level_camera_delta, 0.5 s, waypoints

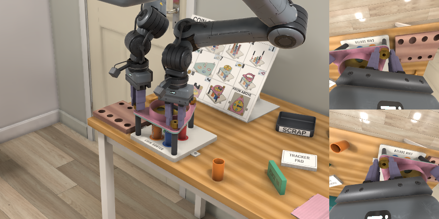R 43 656 1243, 0 100 0, -92 0 39, 28. L -76 656 1364, 0 100 0, -45 0 89, 28. Base. Camera 770, 1 44 90, 100 -2 0

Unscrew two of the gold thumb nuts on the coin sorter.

R500500500500392500472 L500498500500392500472 B500500500
